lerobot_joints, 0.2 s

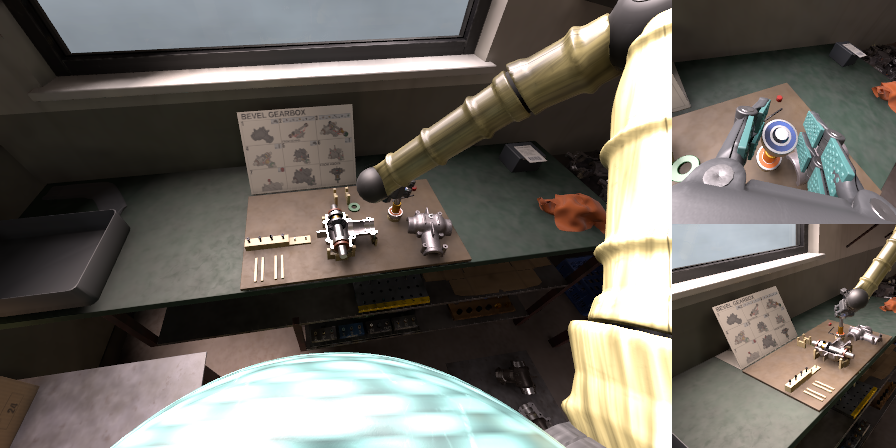R joints 120 23 33 116 50 77 141, 785 -230 167, 65 -51 -56, -62 -78 0, 46. Torso joints 709. Base. Head -2 49. Camera 128 -3 735, 66 -2 -75, -3 -100 0
{"j1.pos": 120.2, "j2.pos": 22.9, "j3.pos": 33.1, "j4.pos": 116.0, "j5.pos": 50.2, "j6.pos": 76.7, "j7.pos": 141.2, "grip.pos": 41, "t1.pos": 709.4, "forward.pos": 0.0, "left.pos": 0.0, "turn_left.pos": 0.0, "pan.pos": -1.8, "tilt.pos": 48.8}

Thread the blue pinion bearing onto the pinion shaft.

{"j1.pos": 117.8, "j2.pos": 22.3, "j3.pos": 32.7, "j4.pos": 115.1, "j5.pos": 48.7, "j6.pos": 76.9, "j7.pos": 142.7, "grip.pos": 31, "t1.pos": 709.3, "forward.pos": 0.0, "left.pos": 0.0, "turn_left.pos": 0.0, "pan.pos": -1.7, "tilt.pos": 48.8}
